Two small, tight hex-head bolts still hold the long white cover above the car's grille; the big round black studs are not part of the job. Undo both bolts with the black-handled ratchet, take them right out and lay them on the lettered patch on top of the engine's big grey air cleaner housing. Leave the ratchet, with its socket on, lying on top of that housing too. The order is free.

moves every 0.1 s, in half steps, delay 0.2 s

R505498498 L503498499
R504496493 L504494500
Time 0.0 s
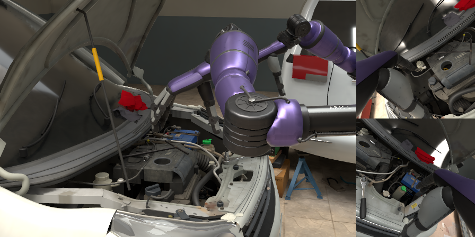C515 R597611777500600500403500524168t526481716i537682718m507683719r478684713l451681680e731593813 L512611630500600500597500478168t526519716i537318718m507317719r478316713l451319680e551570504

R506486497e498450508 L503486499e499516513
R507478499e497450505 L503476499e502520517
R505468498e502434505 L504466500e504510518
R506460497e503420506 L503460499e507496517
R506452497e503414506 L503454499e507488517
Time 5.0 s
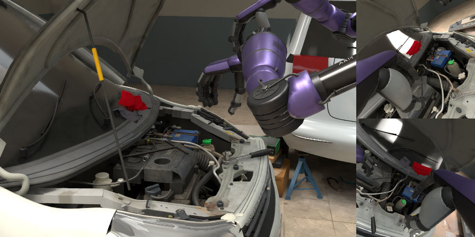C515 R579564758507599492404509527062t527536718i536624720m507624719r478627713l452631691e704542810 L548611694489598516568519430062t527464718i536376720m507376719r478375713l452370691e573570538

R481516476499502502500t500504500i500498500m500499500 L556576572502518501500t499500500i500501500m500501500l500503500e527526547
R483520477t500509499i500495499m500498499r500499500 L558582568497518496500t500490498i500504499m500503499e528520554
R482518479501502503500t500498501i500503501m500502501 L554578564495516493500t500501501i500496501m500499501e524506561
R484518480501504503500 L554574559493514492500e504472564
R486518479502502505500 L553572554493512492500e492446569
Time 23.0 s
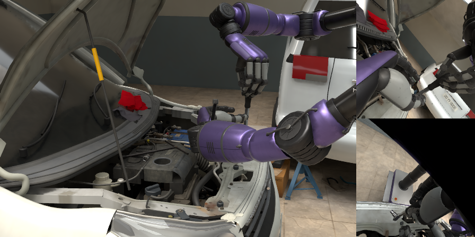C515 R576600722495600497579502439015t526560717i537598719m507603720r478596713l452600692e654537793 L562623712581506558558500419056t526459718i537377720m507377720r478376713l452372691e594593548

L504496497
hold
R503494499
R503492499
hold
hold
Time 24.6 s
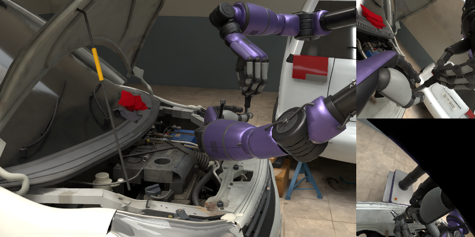C515 R576600723495600497579502439014t526560717i537598719m507603719r478596713l452600692e654537793 L571624719582505557557502418030t526447718i537390720m507391720r478388713l452382691e592590550

L507500499t500495500i500506500m500506500r500505500l500506500
Lt500495500i500506500m499506500r500505500l500506500
Lt500495500i500506500m499506500r500505500l500506500
Lt500495500i500506500m500506500r500505500l500506500
Lt500500499i500507499m500501499r500505500l500506500
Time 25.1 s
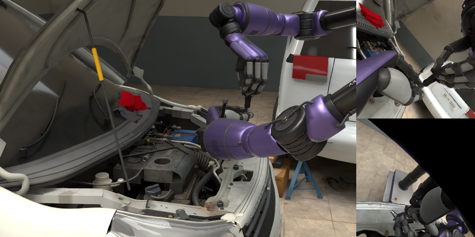C515 R576600723495600497579502439014t526560717i537598719m507603719r478596713l452600692e654537793 L572624719582506557557501418014t527440718i537400720m507400720r478396713l452393691e591590550

Lt500492497i500504498m500503498r500510500l500509500
Lt501479493i499509496m500506497
Lt503468489i499514494m501508496r500505499
Lt503465488i499515494m501508496r501506498
Lr501506497
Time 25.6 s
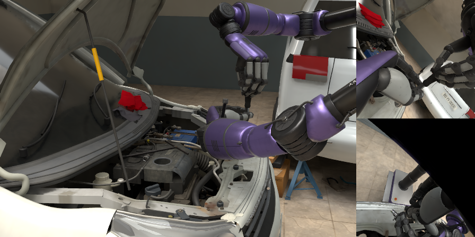C515 R576600723495600497579502438015t527560717i537598719m507603719r478596713l452600692e654537793 L572624719582506557557502418010t527439717i537403719m507403719r478403714l452403692e591590549

R504494497 Lt503467488
Li499516494
hold
Rt501527491i499486495m501483492
hold
Rt501520494i499490496m501487494
Rt500507498i500497499m501496498
Rt500499500i500501500m500501500r500501500l500501500
Rt500498500i500502500m500503500r500503500l500503500
Rt500498500i500504500m500504500r500504500l500504500
Rt500498499i500505500m500504500r500505500l500505500
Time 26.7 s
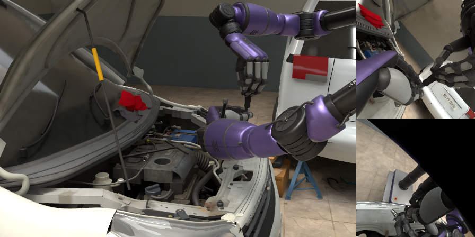C515 R576599723495600497579502438018t527557718i537599719m507604719r478597713l452600692e654537793 L572624719582506557557502418009t527438717i537403719m507403719r478404713l452403692e591590550

Rt500490499i500515500m500511500r500512499l500516500
Rt499479500i500521501m500517500r500522500l500524500
Rt499480500i500518501m500515500l499520500
Rt500492500i500510500r500515501l500512499
Rt500502500l500504499
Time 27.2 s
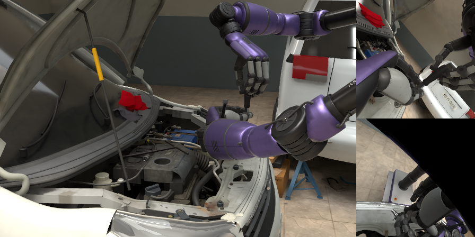C515 R576599722495600497579502439053t526540717i537619719m507620719r478616712l452623692e654537793 L572625719582506557557501418009t528438717i537401720m507403719r478405713l452403692e591590550

Rr500503500
hold
Lt501469489i498518493m500507497
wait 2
R503494499
R503478499e476482489
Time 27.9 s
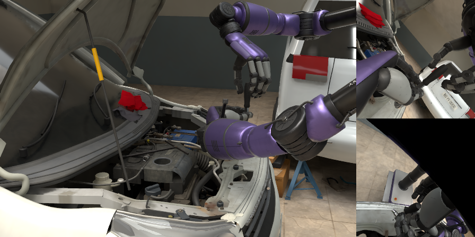C515 R576599722495600497579502439060t526538717i537625719m506625719r478626713l452630691e654537793 L572625719582506557557501418009t527437717i537401720m507403719r478405713l452403692e591590550

R504460500e475458495
R506440501e478440499
R510430503e480444498
R510434508499504502500e488466498
R513450514499510502500e497486501 L503496495499502502500
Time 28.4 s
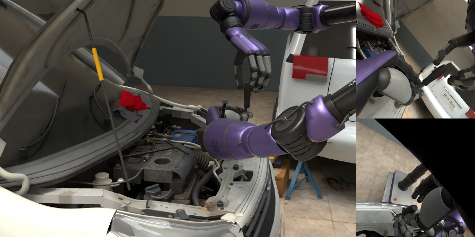C515 R577590723494600497579503439060t526538717i537625719m506625719r478626713l452630691e654525796 L572624719582506557557501418009t527437717i537401720m506403719r478405713l452403692e591590550

R515470522497516501500e510494508 L502496480500506509500
R515486527497520501500 L500498466501510519500
R517494527496522503500 L499498447502518526500e486476517
R517494527496522503500 L501494432502524533500e481470517
R519496528496520503500 L502496426502526538500e471462511
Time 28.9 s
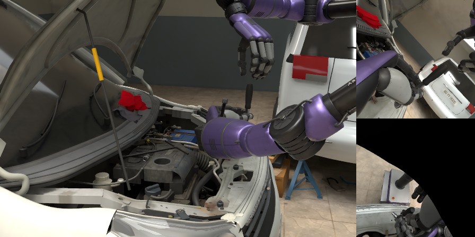C515 R580580728492600498570504429060t526538717i537625719m507625719r478626713l452630691e664521802 L572626714584514552552507415009t527437717i537401720m506403719r478405713l452403692e588588547

R519498528496520503500 L500498425504528539500e466456511
R519498528499520502500 L500500425503530536500e470454513
R517496527499520502500 L500498425503530536500e471456511
R517494527496520503500 L503496424503530536500e469456506
R520496527496520503500 L506498423500530537500e470458500
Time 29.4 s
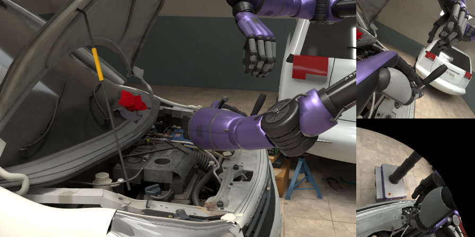C515 R584580736489599498554505416060t526538717i537625719m507625719r478626713l452630691e679520808 L572628693584543533525523406009t527437717i537401720m506403719r478405713l452403692e580580537

R520496529498522504500e528512506 L505500425500528537500e474460497
R519498531498524504500 L505500425503530536500t500469489i499519493m501506498e475460495
R521496537496526503500 L504500422503530536500
R523496542494530503500 L507502421500530537500
R523494545494532503500 L507504421501532539500
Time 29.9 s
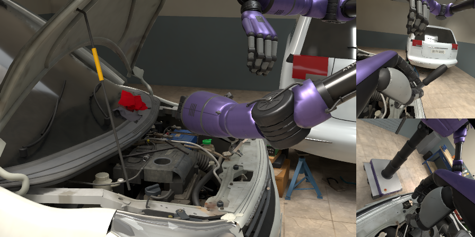C515 R588579744485599499533504406060t526538717i537625719m507625719r478626713l452630691e696519813 L572631671568571515491529405009t527437717i537401720m507403719r478405713l452403692e572571523

R524498547495532502500 L509508425501532539500e481464485
R519498549495530502500 L509512430500532537500e483464486
R513498548496528500500 L509516434500532537500
R505500549497526494500 L509524446500532537500
R499500547499524490500 L510532457500532537500
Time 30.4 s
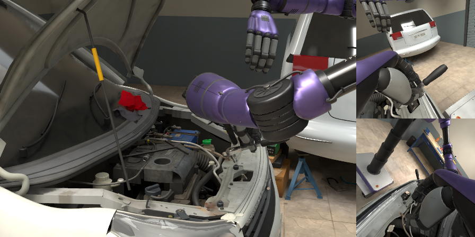C515 R593579757484599499502499400060t526538717i537625719m507625719r478626713l452630691e717514815 L572636650537593503456521413009t527437717i537401720m507403719r478405713l452403692e567561509

R493504546501522487500 L506544472500530534500
R489506542501518487500 L505550482500528530500e496498523
R485504535501512487500 L506550489500520521500e500506525
R486502529502510488500 L504544493500512512500e504514523
R492500514 L505536496500506504500
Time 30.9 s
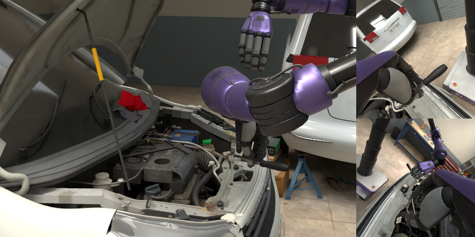C515 R592580770495600498481497402060t526538717i537625719m507625719r478626713l452630691e715515815 L572649641504600499430502428009t527437717i537401720m507403720r478405713l452403691e566559506

R500498500505500498500 L504528497
L503512499
hold
hold
L503494499t499470489i499520492r501505498
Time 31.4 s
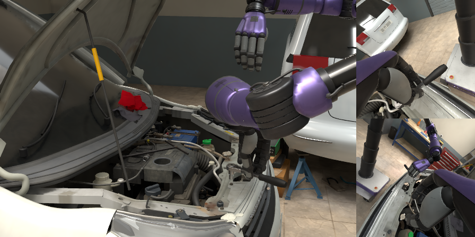C515 R590580773500600500478500402060t526538717i537625719m507625719r478626713l452630691e712516815 L572658641501600499428500431009t528437717i537401720m507403720r478405713l452403691e567562508

hold
hold
R503500499 L503494499
L503492499
hold
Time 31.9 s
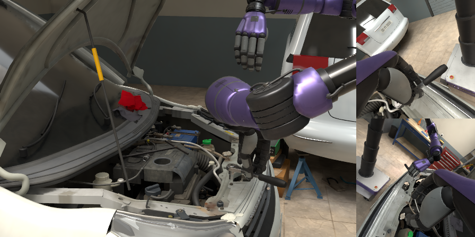C515 R590580773499600500478500402060t526538717i537625719m507625719r478626713l452630691e712516815 L572657641501600499428500431009t527437717i537401720m507403720r479405713l452403691e567562507

hold
hold
L500500500502502501500
L497506501
L497512501500504500500
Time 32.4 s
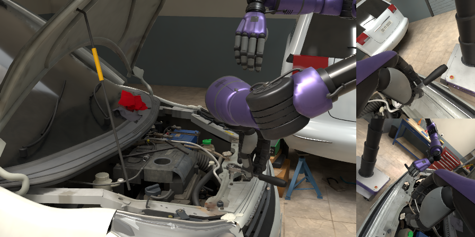C515 R590581773499600500478500402060t526538717i537625719m507625719r478626713l452630691e712516815 L572657641500600500427500431009t527437717i537401720m507403720r479405713l452403691e567562507

L497512501
L498508504500502500500
L499504502500502500500
L504502497
L507502492
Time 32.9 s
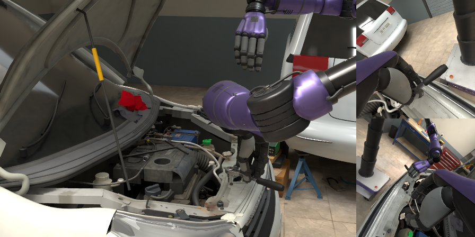C515 R590581773499600500478500402060t526538717i537625719m507625719r478626713l452630691e712516815 L571661642502600500425501434009t527437717i537401720m507403720r479405713l452403691e568564510

L509500491
L509496491
L510494494
hold
L504496500
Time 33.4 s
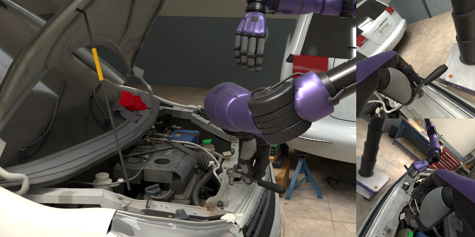C515 R590581773499600500478500402060t526538717i537625719m507625719r478626713l452630691e712516815 L572662640501600500425501433009t527437717i537401720m507403720r479405713l452403691e569565508

L501496503
L499496506
L496494507
L497494505
L497496505t498471489r500506497
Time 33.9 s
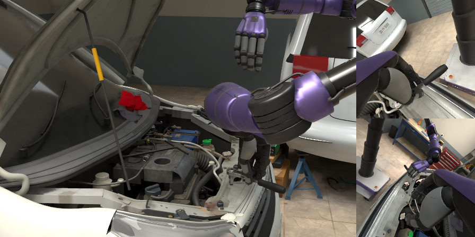C515 R590581773499600500478500402060t526538717i537625719m507625719r478626713l452630691e712516815 L572662641501600500425501434009t528437717i537401720m507403720r479405713l452403691e569565509

L499496502
L503496499
L505496498
L507496495
L508496493
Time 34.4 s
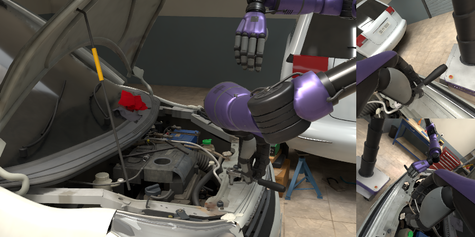C515 R590581773499600500478500402060t526538717i537625719m507625719r478626713l452630691e712516815 L572662641501600500425501433009t528438717i537401720m507403719r478406712l452403691e569565510

L507496495
L504496500
L502494505
L499494506e496496528
L497494505
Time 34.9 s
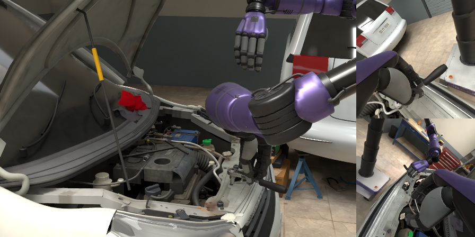C515 R590581773499600500478500402060t526538717i537625719m507625719r478626713l452630691e712516815 L573662641501600500425501433009t528438717i537401720m507403719r478406712l452403691e569565509

L495494504
L496496503
L500498496
L506498489
L505500491
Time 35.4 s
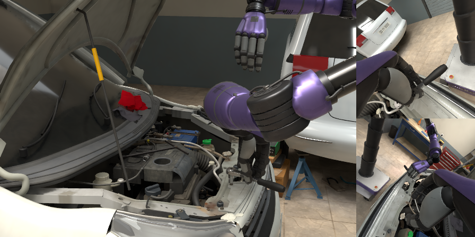C515 R590581773499600500478500402060t526538717i537625719m507625719r478626713l452630691e712516815 L572662642501600500425501434009t528438717i537401720m507403719r478406712l452403691e568564510

L502502496
L503504499
L503504499
Lt497470490i498520492m500505498r501503499
hold
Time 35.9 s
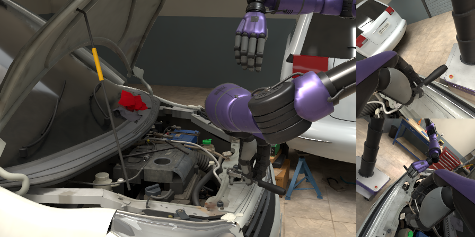C515 R590581773499600500478500402060t526538717i537625719m507625719r478626713l452630691e712516815 L572663641501600501425501434009t528438717i537401720m507404719r478407711l452403691e569565509

hold
hold
L498492499496504498500
L497486496496508498500
L496486495495512497500
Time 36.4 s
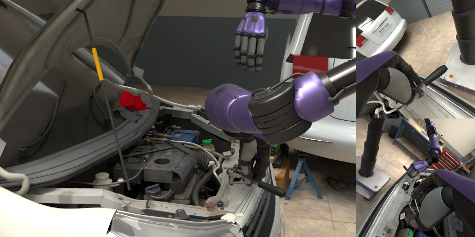C515 R590581773499600500478500402060t526538717i537625719m507625719r478626713l452630691e712516815 L572663641501600500424501435009t527437718i536401720m507404719r479406712l452403691e569565510

L492488493493516496500
L491488495492516498500
L492488498494514499500
L495488497494512499500
L495488497496508500500
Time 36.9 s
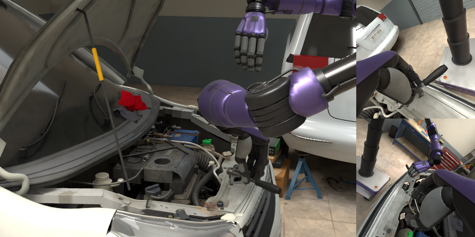C515 R590581773499600500478500402060t526538717i537625719m507625719r478626713l452630691e712516815 L570661639504600496416501445009t527437718i536401720m507403720r479406712l452403691e567563517

L499492497
hold
L503496499499500502500
L503494499
L503494499
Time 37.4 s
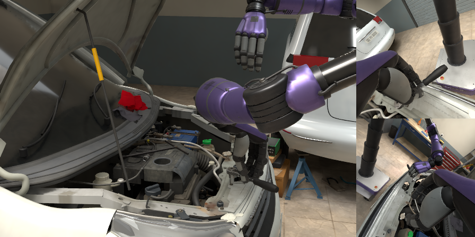C515 R590581773499600500478500402060t526538717i537625719m507625719r478626713l452630691e712516815 L569661639504600494414500449009t527437718i536401720m507403720r479406712l452403691e567562520

L502498496502500501500
L501504494504500502500
L502504496502498501500
L503500499500496500500
L504498500500494500500
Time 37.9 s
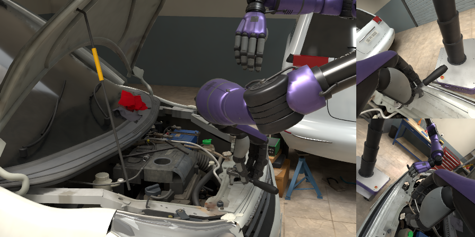C515 R590581773499600500478500402060t526538717i537625719m507625719r478626713l452630691e712516815 L569662638503600495414500448009t527437718i536401720m507403720r479406712l452403691e567563519

L507498499500494500500
L510496499500494500500
L511496501498494499500
L509496505498494499500e499498518
L505496507500494500500
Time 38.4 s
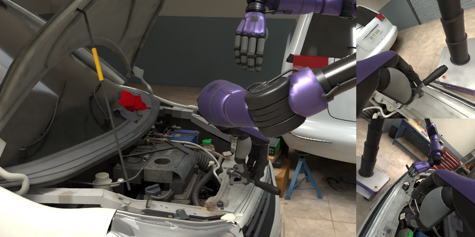C515 R590581773499600500478500402060t526538717i537625719m507625719r478626713l452630691e712516815 L570662639503600495418500443009t527437718i536401720m507403720r479406712l452403691e568563516

L502494505500494500500
L502496501500494500500
L502496501500494500500
L503496499500494500500
L505496498500494500500
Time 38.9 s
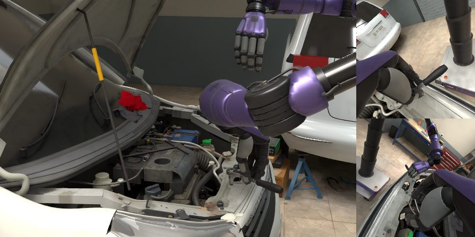C515 R590581773499600500478500402060t526538717i537625719m507625719r478626713l452630691e712516815 L571662640503600495421499438009t527437718i536401720m507403720r479406712l452403691e567563515

L507498499500494500500
L510496503500496500500
L511496506498496499500
L508496507498494499500
L503496506500494500500
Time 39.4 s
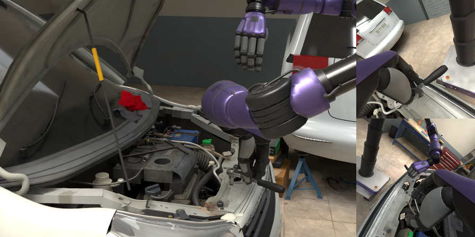C515 R590581773499600500478500402060t526538717i537625719m507625719r478626713l452630691e712516815 L572662641503600495424499435009t527437718i536401720m507403720r479406712l452403691e568563513

L502494501500494500500
L503496499501494498500
hold
hold
hold
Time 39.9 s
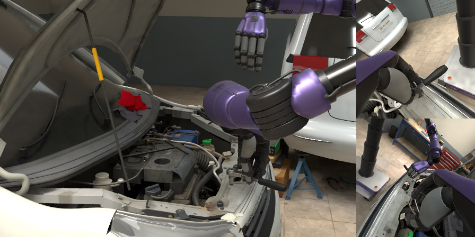C515 R590581773499600500478500402060t526538717i537625719m507625719r478626713l452630691e712516815 L573662642504600496428500431009t527437718i536401720m507403720r479406712l452403691e568564512

L503498499
L502502501
L503500504498496499500
L503498504500492500500t497471489i499521492r500502499
L504498505500492500500
L504498505500492500500
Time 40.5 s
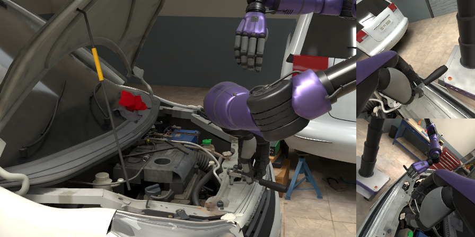C515 R590581773499600500478500402060t526538717i537625719m507625719r478626713l452630691e712516815 L573662642504600496429500429009t527437718i536401720m507403719r479406712l452403691e568564511

L506498506500490500500
L506498506500490500500
L505498507498492499500
L503498506498492499500
L503498506500492500500
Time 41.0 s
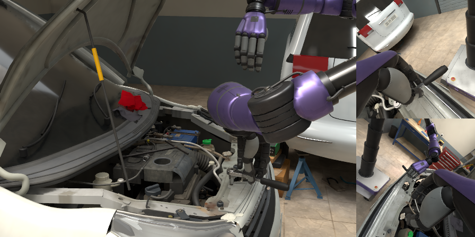C515 R590581773499600500478500402060t526538717i537625719m507625719r478626713l452630691e712516815 L574662644504600496436500423009t527437717i537401720m507403719r478405712l452403691e568565510

L503498504501492498500
L503498504501490498500
L504498505500492500500e500502509
L504500505500496500500
hold
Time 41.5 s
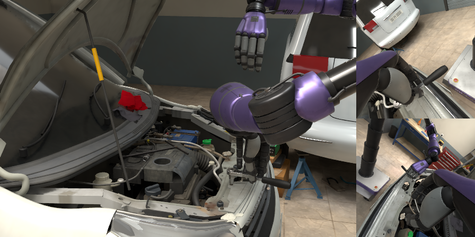C515 R590581773499600500478500402060t526538717i537625719m507625719r478626713l452630691e712516815 L575662645504600496443500418009t527437717i537401720m507403720r478405712l452403691e569565508

hold
hold
L501496503500496500500
L502496505500492500500
L502498505498490499500
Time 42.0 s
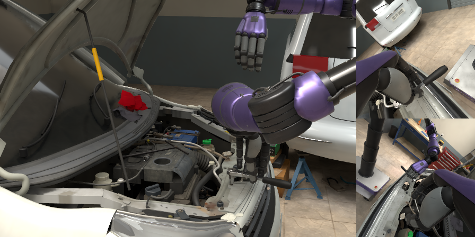C515 R590581773499600500478500402060t526538717i537625719m507625719r478626713l452630691e712516815 L575662646504600497444500417009t527437717i537401720m507403719r478405712l452403691e568564508

L504498505501492498500
L503498506501492498500
L503498506500490500500
L503498506500490500500
L503498506500492500500
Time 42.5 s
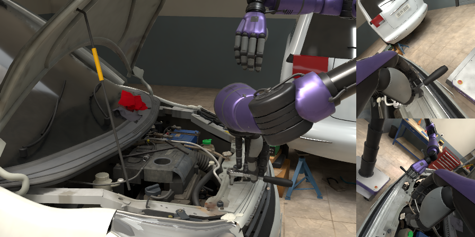C515 R590581773499600500478500402060t526538717i537625719m507625719r478626713l452630691e712516815 L576662648505600497452500412009t527437717i537401720m507403719r478405712l452403691e569565507

L502498505500492500500
L502496505501492498500
L502498505501492498500
L502498505500492500500
hold
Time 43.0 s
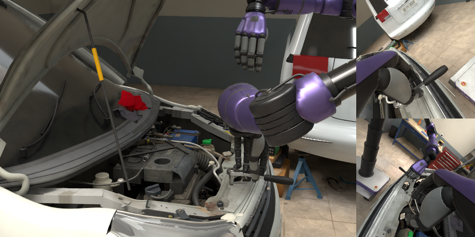C515 R590581773499600500478500402060t526538717i537625719m507625719r478626713l452630691e712516815 L577662650505600498459500409009t527437717i537401720m507403719r478405712l452403691e569566506

L502496501500498500500
L500498500
Li499522491r500502499
hold
L501498503500498500500
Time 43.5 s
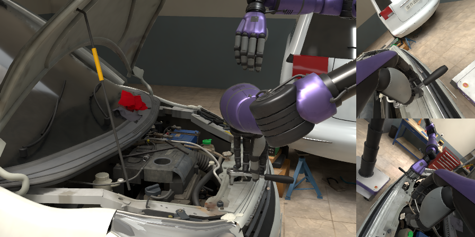C515 R590581773499600500478500402060t526538717i537625719m507625719r478626713l452630691e712516815 L577662650505600498463500407009t527437717i537401720m507403719r478405712l452403691e569566506

L502498505500494500500
L502498505498492499500e499500513
L503496504501490498500e499500511
L503496506501492498500
L503498506500492500500
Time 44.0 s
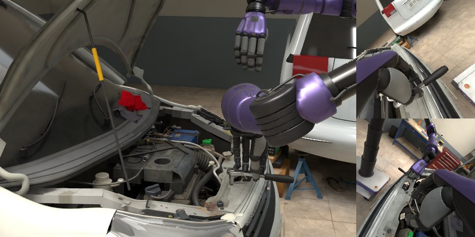C515 R590581773499600500478500402060t526538717i537625719m507625719r478626713l452630691e712516815 L577662652505600498469500405009t527437717i537401720m507403720r478404712l452403691e569565505

L502498508500492500500
L502498508500492500500
L501498507500492500500
L500498504501492498500
L500498504501492498500
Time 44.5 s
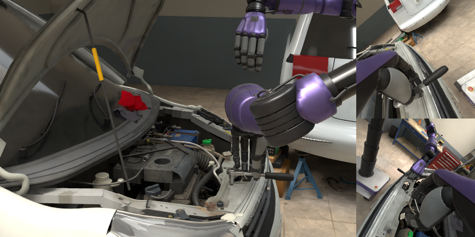C515 R590581773499600500478500402060t526538717i537625719m507625719r478626713l452630691e712516815 L578663654505600498477499403009t527437717i537401720m507403720r478404712l452403691e569566506

L502498505500492500500
hold
hold
hold
L499498502501496498500
